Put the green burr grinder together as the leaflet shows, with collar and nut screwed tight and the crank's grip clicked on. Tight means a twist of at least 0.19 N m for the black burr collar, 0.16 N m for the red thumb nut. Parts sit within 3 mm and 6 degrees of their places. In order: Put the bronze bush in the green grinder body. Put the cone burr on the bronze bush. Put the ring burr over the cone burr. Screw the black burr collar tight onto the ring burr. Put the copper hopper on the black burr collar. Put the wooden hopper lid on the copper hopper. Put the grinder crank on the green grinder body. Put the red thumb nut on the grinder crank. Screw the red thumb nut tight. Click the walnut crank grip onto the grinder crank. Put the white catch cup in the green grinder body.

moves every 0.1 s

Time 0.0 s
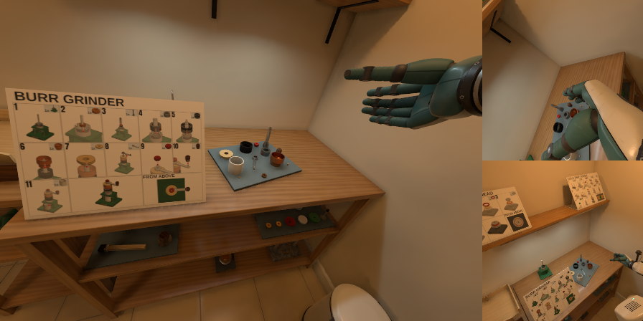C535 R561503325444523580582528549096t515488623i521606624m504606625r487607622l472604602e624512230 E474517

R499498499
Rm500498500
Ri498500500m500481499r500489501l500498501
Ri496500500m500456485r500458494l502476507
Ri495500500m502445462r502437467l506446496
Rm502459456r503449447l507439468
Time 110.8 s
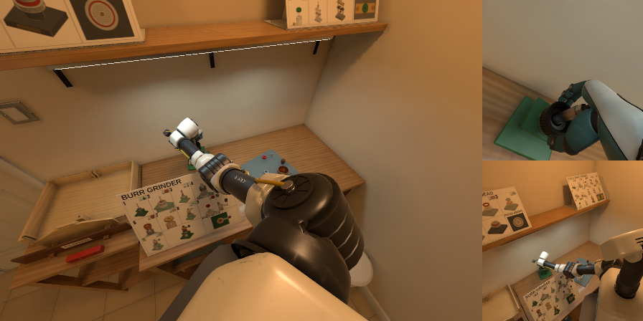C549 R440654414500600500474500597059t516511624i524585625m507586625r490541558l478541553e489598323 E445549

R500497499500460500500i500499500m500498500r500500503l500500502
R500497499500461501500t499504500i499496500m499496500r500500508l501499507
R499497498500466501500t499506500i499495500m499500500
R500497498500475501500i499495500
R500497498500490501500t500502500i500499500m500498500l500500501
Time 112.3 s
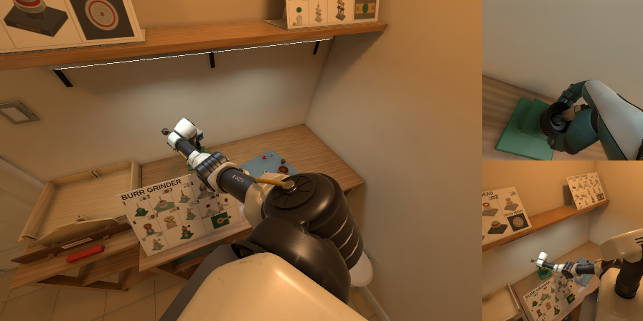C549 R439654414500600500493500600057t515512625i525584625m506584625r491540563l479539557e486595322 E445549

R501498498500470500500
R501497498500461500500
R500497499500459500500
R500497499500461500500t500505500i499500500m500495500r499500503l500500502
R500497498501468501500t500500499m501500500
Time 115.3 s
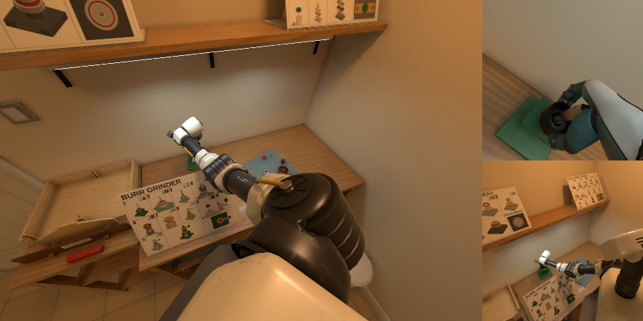C549 R439654414500600499464500593053t514514624i524582625m506583625r490540562l479540556e489598323 E445549

R501498498501526499500t499499500i499501500m500501500r500500502
R501498498500510499500t499498500i499503500m500503500
R501498498500495500500t500499500m500502500
R502498498500479500500i500501500
R502498498500466500500i500499500m500498500
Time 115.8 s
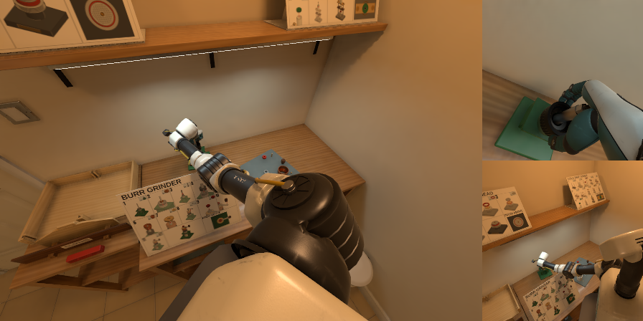C549 R439654414500600500480500598058t514512624i523585625m507585625r490540564l479540557e488597322 E445549

R501497499500460500500
R500497498500459500500
R499497498500464501500t501504500i500495500m500501500r500500502l500499502
R499497498500471501500t501501500i500499500m500499500
R500497498500481501500t501506500i500498500m500497500r500500501l500500501
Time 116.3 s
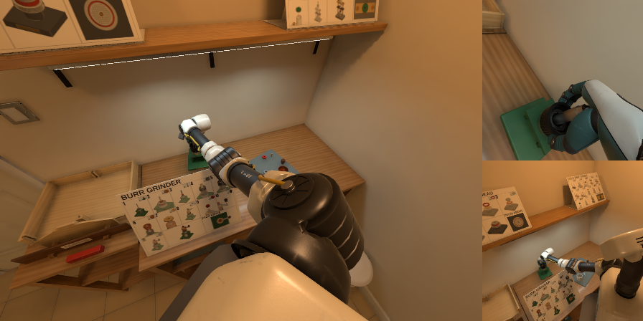C549 R439655414500600500425500566056t515512625i524583626m506585625r490540565l479539559e494594328 E445549

R501496498500491501500t500511499i500497500m500494499r500500497l500501498
Rt500513499i500495500m500494499l501500497
R501497499l501501497
Rt499513498i499494499m500492499r500500497l501501498
Rl500500498
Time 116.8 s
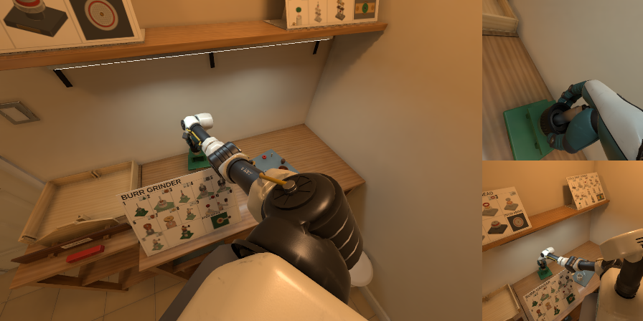C549 R439654414499600500420500560053t517514625i524582626m507583625r491540562l479540556e494592330 E445549

R500497498501501500500t499514498r500500497l500500498
R501497498501505499500i500495500m500494499r500500497l500500498
R501497498500512500500
R501497499500523500500r499501498l500501498
R501497499500533500500
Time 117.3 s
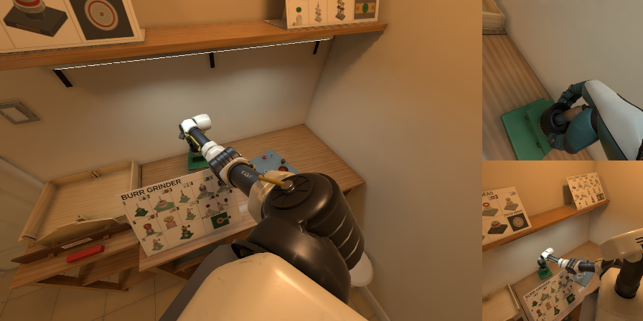C549 R439654414500600500431500573053t516514624i524581625m507583625r490540558l479540553e494596327 E445549

R501497498500539500500
R501497498500541500500m499493499r500501499l500501499
R501497499501537499500t500506500i499497500m500496500
R501497498501529499500t500499500i500499500m500499500r500500501l500500501
R502497498500515499500t500498500i500502500m500502500r500499501l500499501
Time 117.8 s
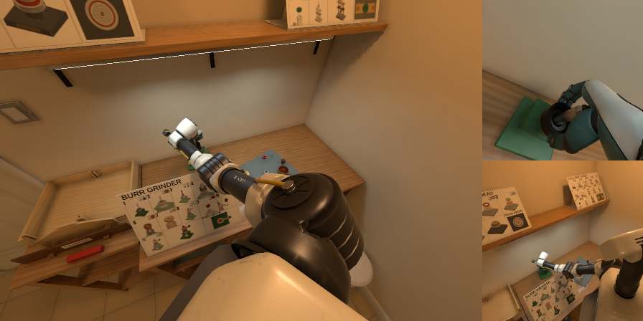C549 R439654414500600500489500599054t516513625i524582626m507583626r490541557l478542552e486596322 E445549

R502498498500500500500t500498500i500503500m500502500
R501498498500483500500i500502500
R501499498500469500500t500499500m500499500
R501497498500461500500i500499500
R500497498500459500500i500499500
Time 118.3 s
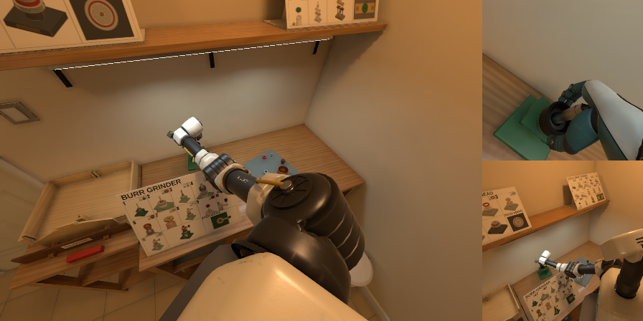C549 R440655414500600500457500590059t516511625i524585626m507585626r490541558l478541552e491598324 E445549

R500497498500461501500t499505500i499495500m499499500r500500508l501498507
R499497498500469501500i499500500
R500497498500479501500
R500497497500495501500i500498500m500497500
R501497498500510500500t499508499i500495500m500495499r500500498l500501498
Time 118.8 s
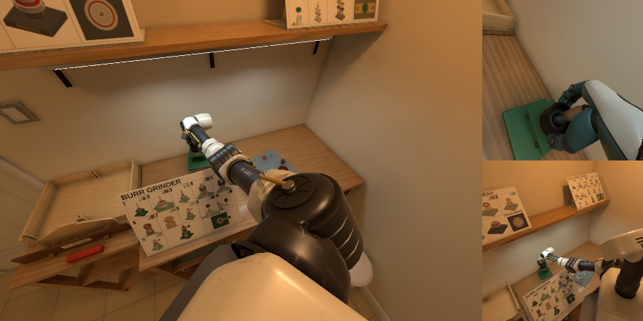C549 R439654414500600500422500562056t516513625i524584626m506584626r490540566l479539559e494594329 E445549

R500498498500524500500t500513498i500493499m500493498r500500497l501500497
R500498498500534500500l501500497
R500498498500540500500t501513498i499493499m500492499r500500497l501501498
R500498498500541500500t501512499i499494500m500493499l500500498
R501497498501536500500t500505500i500497500m500497500r500500499l500500499
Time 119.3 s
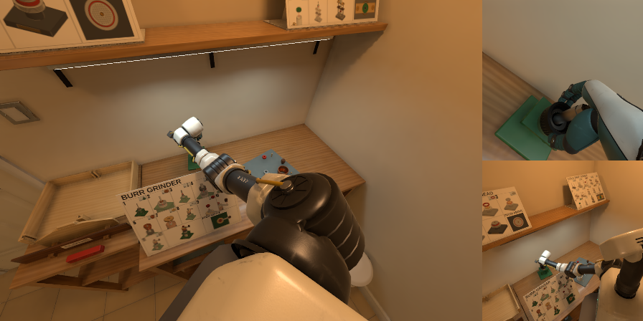C549 R439655414500600499463500593053t515514624i524582625m506583625r490540562l479540556e489598323 E445549

R501497498501527500500t500499500i500501500m500501500r500500502l500499501
R501497498500512499500t500497500i500502500m500502500r500500502
R501498498500497499500t500498500
R501498498500480500500
R501498498500467500500m500499500
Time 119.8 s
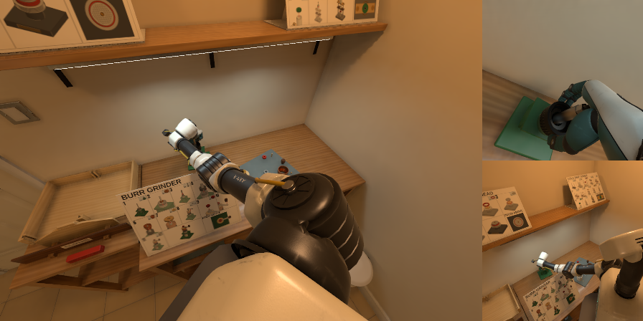C549 R439655414500600500481500598058t515512624i524584625m507585625r490540563l479539557e487597322 E445549

R501498499500460500500m500498500
R500498498500459500500i500499500
R500497498500463501500t500504500i499495500m499500500r500500503l500500503
R500496498500471501500m500501500
R500497498500482501500i500495500
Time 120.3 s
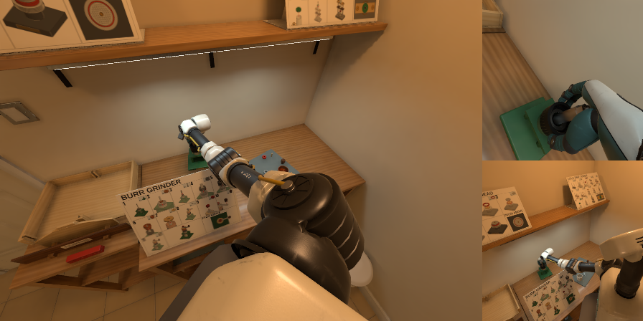C549 R439655414501600500426500567056t516513625i524583625m506585625r490540565l479539559e494595328 E445549

R500497498500497501500i500499500m500497500
R501497498500513501500t499509499i500497500m500495499r500500498l500501498
R501498498500527500500t499514498i499495500m500493499r500500497l501500497
R501498498500536500500t500513498l501500497
R500498498500540500500t501513498i499493499m500493499r500500497l501501497
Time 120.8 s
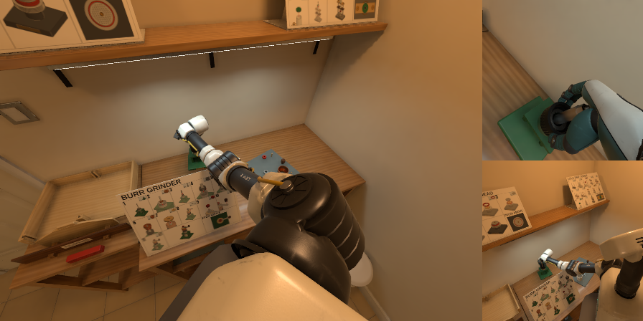C549 R439655414500600500446500584053t515514624i524582626m506584625r490540563l479539557e493598325 E445549

R500498499500541500500t501510499i499494499m500494499l500500498
R501497499501535499500t500504500i500498500m500498500r499500500l500500501
R501497498501524499500t500499500i500501500m500501500r500500502
R501497498500508500500t500498500i500503500m500503500
R502497498500493500500m500502500
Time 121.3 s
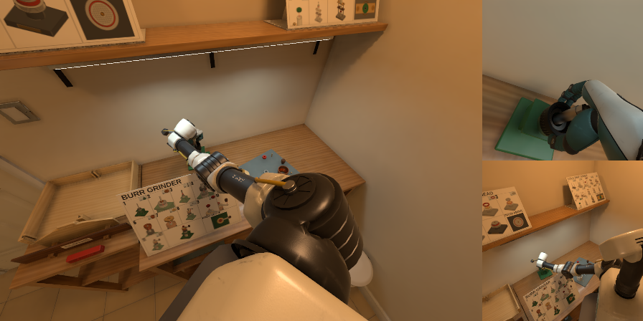C549 R439654414500600500492500600057t515512624i524583625m507585625r490540563l479539557e485595322 E445549

R502498498500477500500t500499500
R501498498500465500500i500499500m500498500
R500498499500460500500
R500498498500459500500
R499497498500464501500t500502500m500499500r500500502l500500503
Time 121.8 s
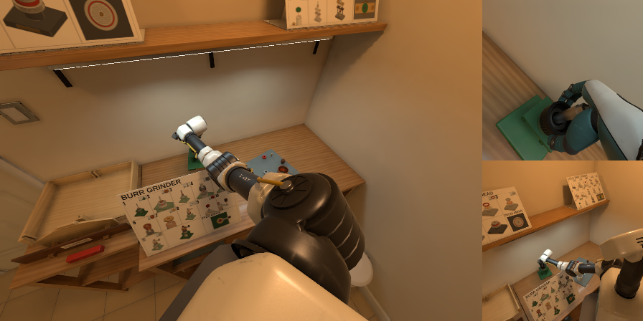C549 R439655414501600500439501580058t515512624i524584625m507585625r490540564l479539557e493597326 E445549

R499496498500473501500t500506500i499497500m500497500l500500502
R500496498500486501500t500511499i499495500m500495499r500501498l500500499
R500497498500500501500t500513499i499494500m500494499r500500497
R501497498500514500500
R501497498500524500500t500514498i500494499m500494499r500500497l501501498
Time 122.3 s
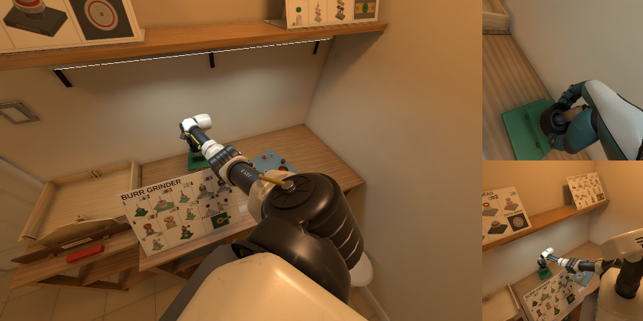C549 R439655414500600500425500566054t515513624i524581625m507583625r491541563l479539557e494595328 E445549

R501497498500529500500l501501498
R501498499501530500500m499493499r500500497l501501498
R500497499501528500500t500506499i499497500m499496499r500500499
R501497498501524500500t500500501i499500500m500499500r500500502l500499501
R501497498500513500500t500498500i500502500m500502500r500500502
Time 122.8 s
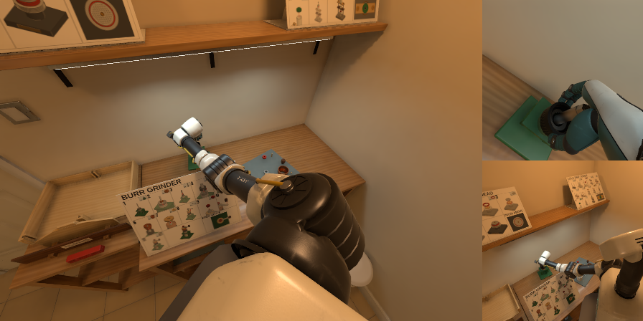C549 R439655414500600500468500595054t515513624i524582625m507584625r491541560l479540555e490598323 E445549

R501497498500500500500t500498500i500502500m500502500
R501498498500486499500l500500501
R501499498500476500500m501500500
R501498499500471500500m500498500
R500498498500470500500
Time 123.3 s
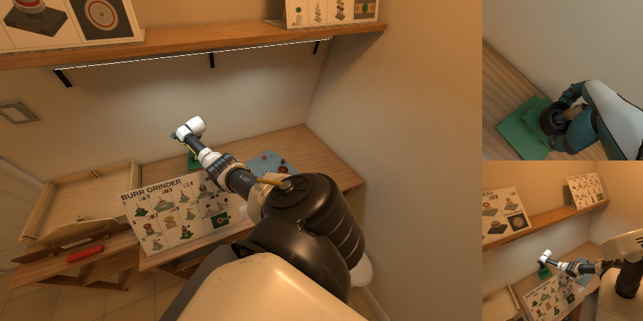C549 R439655414500600500446500584058t515512624i524585625m507585625r491540562l479539556e493598325 E445549

R500497498500472500500t500504500i500499500m499495500r499500504l500500503
R500497498500476501500t500501500m500499500
R500497498500484501500t500506500i500497500m500498500l500500502
Rt500511499i499494500m500496499r500501498l500500498
R501497498500498500500t500514498i499494500m500495499r500500497l501500497
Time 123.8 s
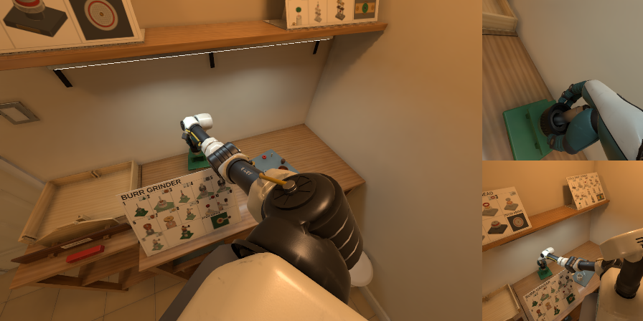C549 R439655414500600500420500560055t516512625i524582625m506583625r490541565l478539559e493592330 E445549

Rm500495499
Rt499514498i500494500m500493499r500500497l501501498
Rt499516498i500492500m500492499l501501498
R501497499501502500500t499519497i500491499m500491498r500500497l500500498
R501497499500506500500i499491499r500501497l500500498
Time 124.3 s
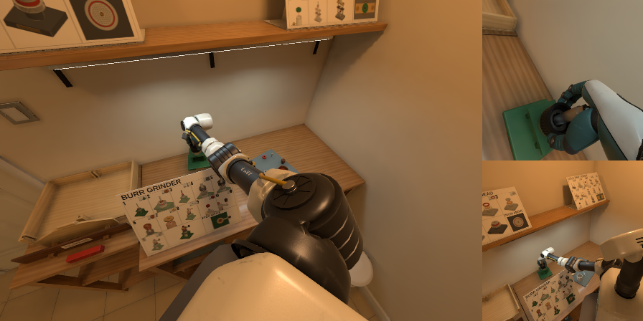C549 R439655414500600500421500561053t516513624i524581625m506582625r490541560l479540555e494592330 E445549

R501497498500515500500t499520497m500491499l500500498
R501497498500523500500t500520497r500501497l500501498
R501497498501520500500
R501497499501512500500
R501497499500505500500t502519497m499490498r500501499l500501499
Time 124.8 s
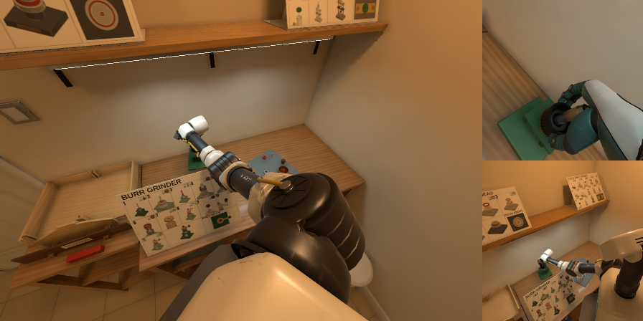C549 R439655414499600500440499580053t515514624i524581625m507582625r490542557l478541552e494598325 E445549

hold
hold
R501497498500504499500
R501497498500509499500
R501497498500518500500
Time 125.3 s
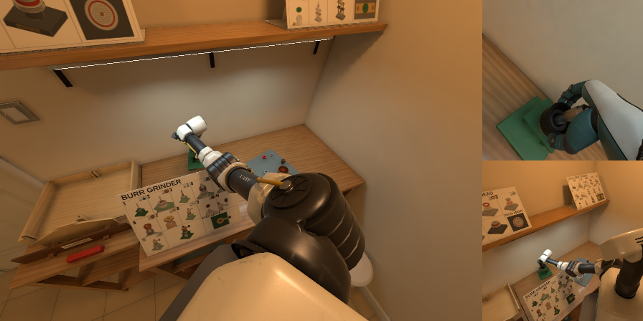C549 R439655414500600500446500584053t516514624i524581625m506582625r490542556l478542551e493598325 E445549

R502497498500527500500
R502497498500531500500
R501497498500531499500
R501497498500524499500
R502497498501517499500
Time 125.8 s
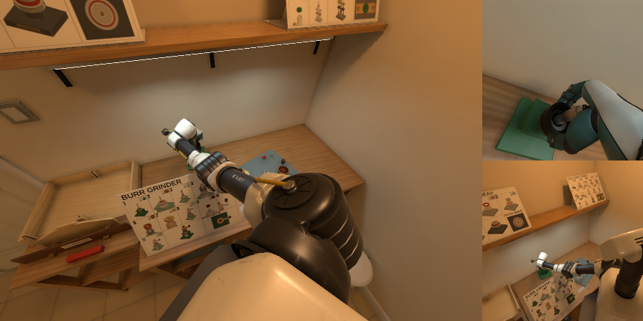C549 R439655414500600500494500600053t517514624i524581625m506582625r490542556l478542551e485595322 E445549

R502497498501508500500
R502497497500503500500
hold
hold
R501497497500500500500t499519497
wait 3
Rt499516498i499492500m500492499
R502497498t500507500i500497500m500497500
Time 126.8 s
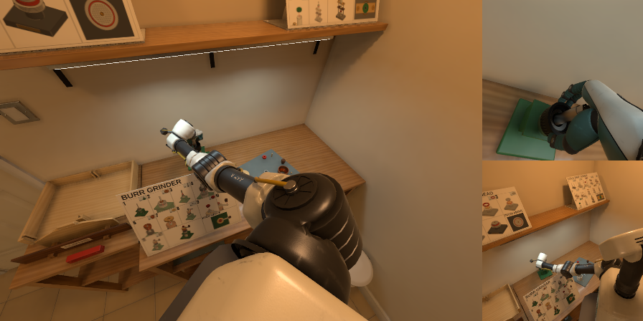C549 R439655414499600501500499600053t516514624i524582626m506583625r490542556l478542551e484593322 E445549

Rt500499500i500501500m500501500
Rt500497500i500503500m500503500
hold
hold
Ri500499500m500499500
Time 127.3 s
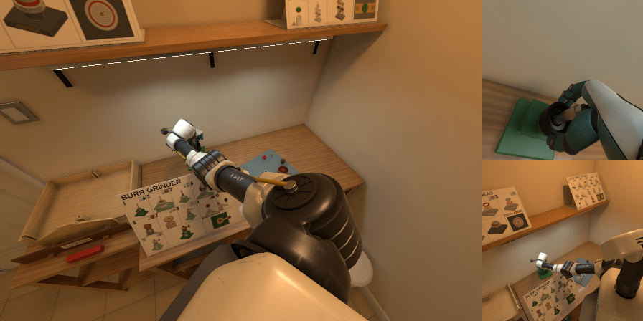C549 R439655414499600500500500600059t516511624i524585626m506586625r490542556l478542551e483593322 E445549

R501498497500495500500i500499500
R501498497500488499500
R501498498500477499500t500499500r500499501l500499501
R500498498500466500500
R501498498500460501500
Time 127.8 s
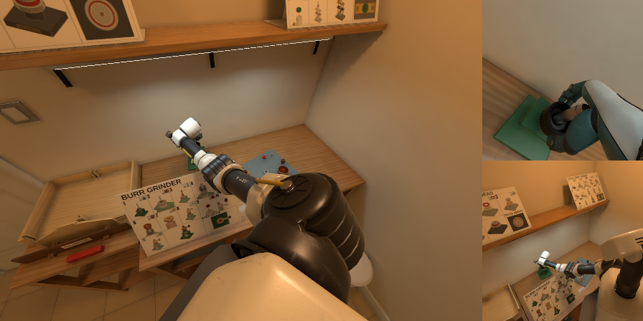C549 R439655414501600500462500593059t516510624i524584626m506585626r490541557l478541552e489598323 E445549

R501497498500459501500t500499500
R500497498500463501500t499505500i499500500r500499509l501498508
R499497498500470501500
R500497498500480500500l501499506
R500497498500494500500t499502500i500499500m500499500
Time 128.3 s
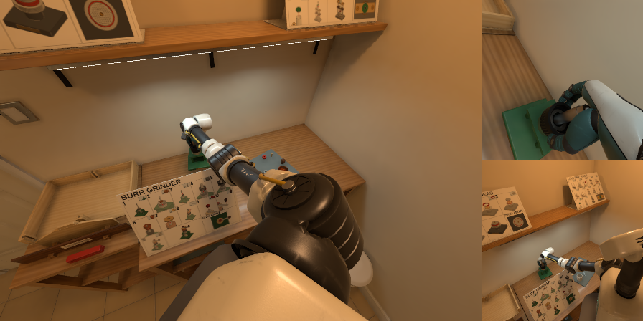C549 R439655414500600500421500562057t516512625i523584626m506585626r490540566l479539560e494594329 E445549

R501497499500507500500t500509499i500495500m500495499r500500499l500500499
R501497498500519500500t500516498i500492500m500492499r500500497l500500497
R500497498500528500500t501519497i499491499m500491498l501500497
R500497498500532500500t502520497i499490499m500490498r500500497
R500497498501530500500t504519497r500500497l501501497
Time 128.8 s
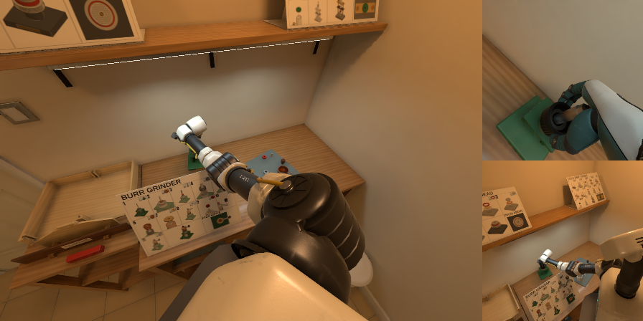C549 R439655414500600500448500585053t513514624i524582625m507583625r490540563l479539557e493598325 E445549

R500497499501522500500t505519497m499489498
R501497499500515500500t507519497r500500497
Rt507519497r500500497l500500498
hold
Rr500501497l500500498
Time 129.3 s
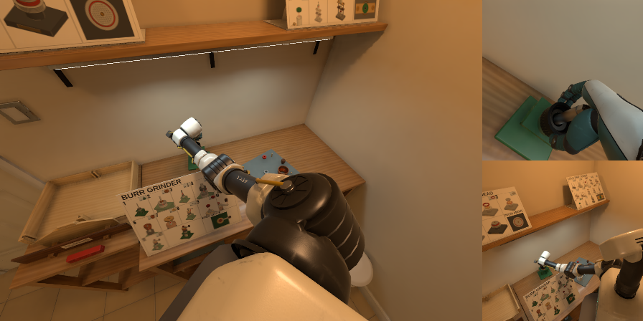C549 R439655414500600500468500595052t513514624i525581625m507583625r491540558l479540553e490598323 E445549

hold
Rt506518497i498493499m499491498
Rt503508500i499497500m500496500r500500501
R501498498500500500500t500499500i500501500m500501500r500499501l500500501
Rt500497500i500503500m500503500
R500497497t500496500i500504500m500504500
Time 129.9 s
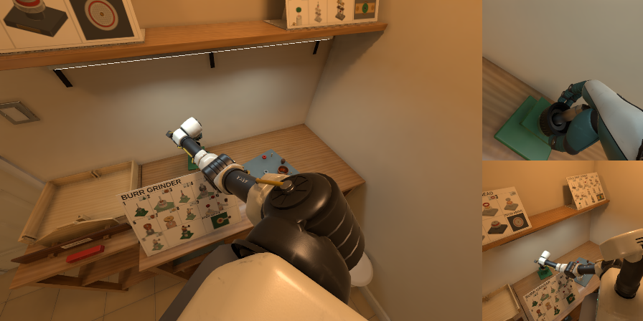C549 R439655414500600500467500595056t513512624i525583625m507584625r491540558l479540553e490598323 E445549

R500492497t500490500i500508500m500508500r500500502l500500502
R500484498500501500500t501492500i499506500m500504500r500500504l501498503
R501472499r500499504l500499505
R501462498t501499500
R500456498r499500502l500500503
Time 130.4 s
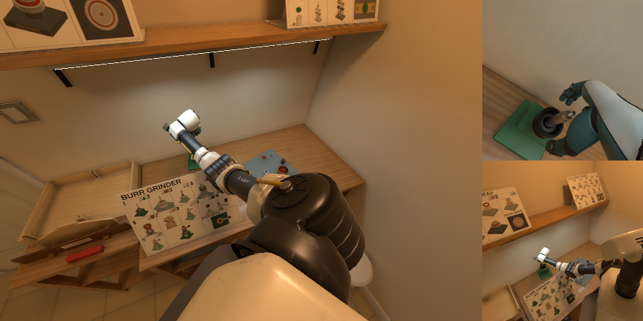C549 R439643414500600500468500595071t514504624i524590625m507590625r491539562l479539558e491599323 E445549

R500456498500499500500r499500502
R500464498l500500501
R500474498r500500502
R500485498
R500492499
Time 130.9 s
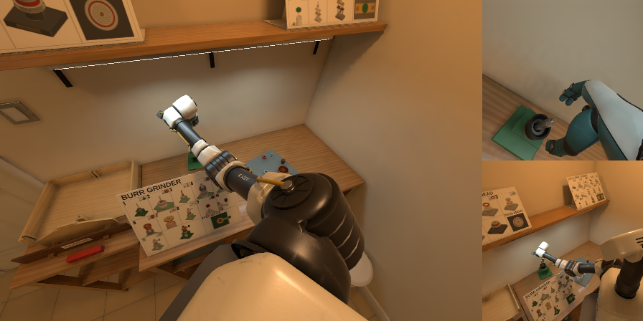C549 R439629414500600500468500595071t515504624i524590625m507590625r490539565l478539559e491597325 E445549

Rr500501501
hold
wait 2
Rt500498500i498503500m499492498
Rt501492500i496509500m498470486
Rt501487499i494512499m499459468
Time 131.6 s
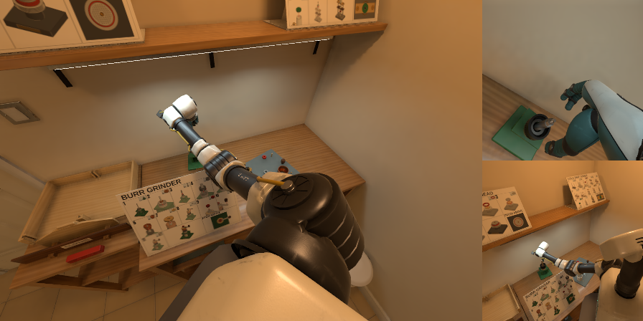C549 R439629414500600500468500595069t515499625i521596626m505569617r490540566l478539559e491596325 E445549

Rt500487498i493511498m500465457
Ri495507499m502483464
Rt500496499m501495481
Rm500499493
Rm500500498
hold
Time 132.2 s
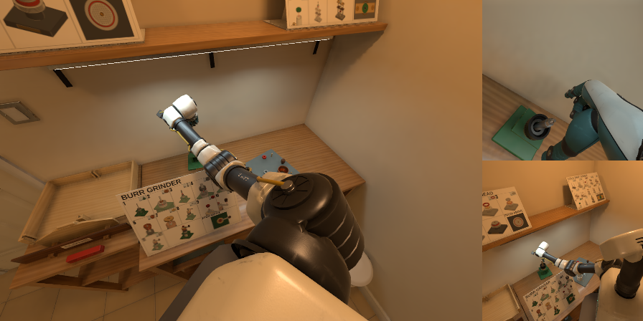C549 R439629414500600500468500595071t515488623i515604624m506543574r490540566l478539559e491596325 E445549

hold
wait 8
R504490498500501500500t500511502i500492501
R511485498500503500500i500488501
R526491499500507501500i500488500
R541504499500511501500t500506500i500494499
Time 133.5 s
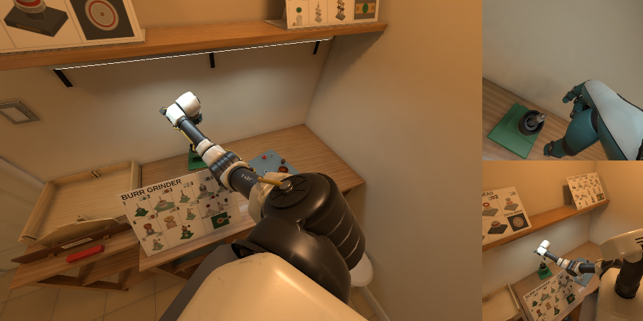C549 R446627414499600500474500597053t515498625i515590626m506543574r490540566l478539559e495598326 E445549

R550512499499515502500
R554514498499517502500t500504500
R554515497500518502500t500503500i500495500
R553515495500519501500t500502500i500500499
R550514494500519501500i500501500
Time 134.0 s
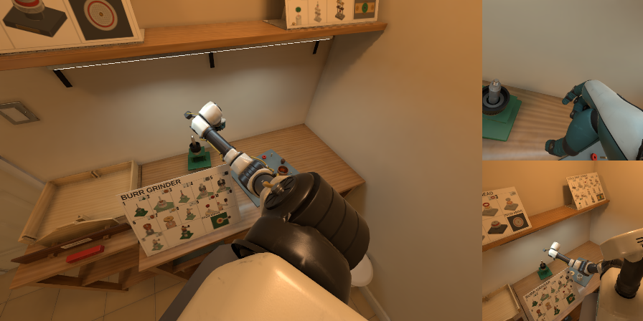C549 R473635413496600500506500600047t515504624i515588625m506543574r490540566l478539559e517608325 E445549

R548513494500519502500
R547513493500520502500
R544511493500520501500
R542511492500520501500
R540511492501519502500
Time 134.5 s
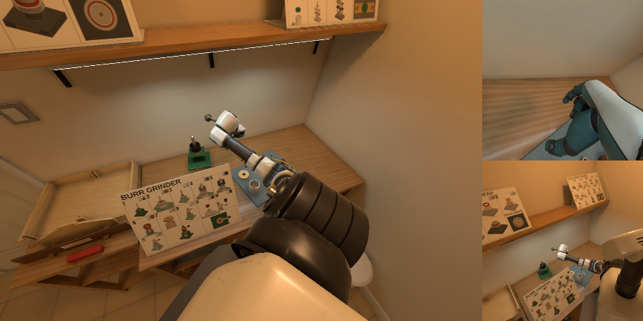C549 R496642410493600503540500592048t515504624i515590625m506543574r490540566l478539559e538609324 E445549

R539510491501519502500
R537510491501519501500
R535509490501519501500
R534509490500520501500
R533509490500520501500
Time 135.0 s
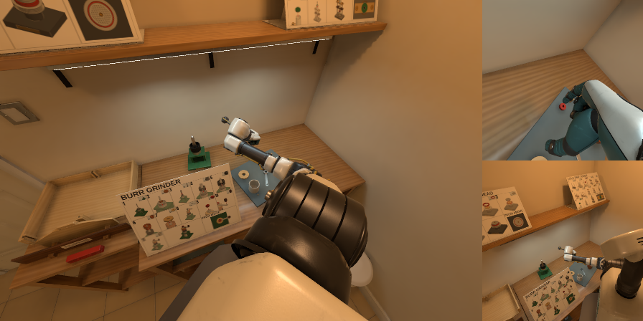C549 R515648406492599508569500572048t515504624i515590625m506543574r490540566l478539559e554605322 E445549

R532509490501519501500
R531508489502519501500
R530508489502519501500
R530508488501520501500
R529508488501520500500
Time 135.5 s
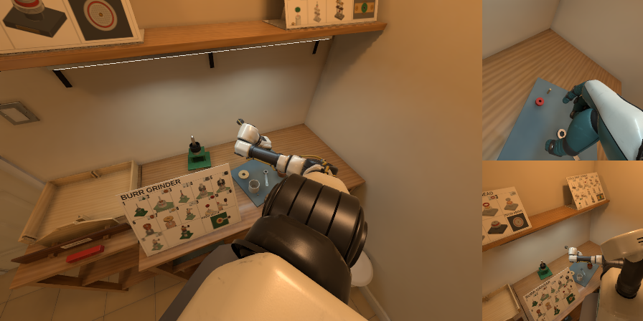C549 R529653402493599513588500547048t515504624i515590625m506543574r490540566l478539559e564600322 E445549

R528507488501520500500
R527507488501519500500
R526507488502519500500
R525507488502519500500
R525506488501520500500
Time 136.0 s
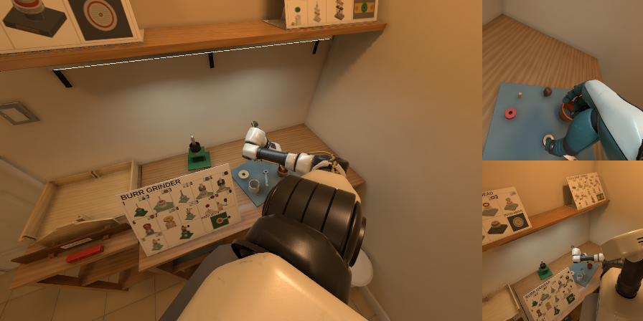C549 R545658396498598518599500511048t515504624i515590625m506543574r490540566l478539559e570595322 E445549

R525506488501520500500
R524507487502519500500
R523506487502519500500
R522506487501519500500
R521507488501518499500
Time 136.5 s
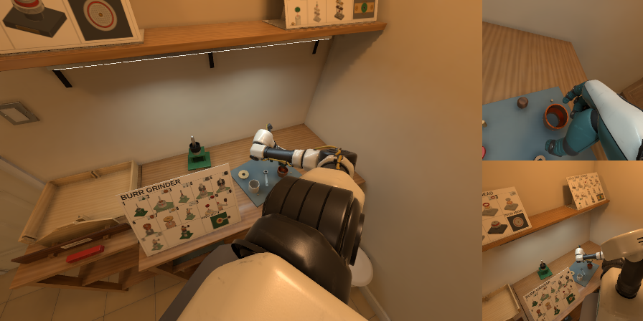C549 R558662390505598521597500476048t515504624i515590626m506543574r490540566l478539559e574589323 E445549

R518511490501515499500
R513515492501512500500
R507517495501508500500
R502516497
R500510498
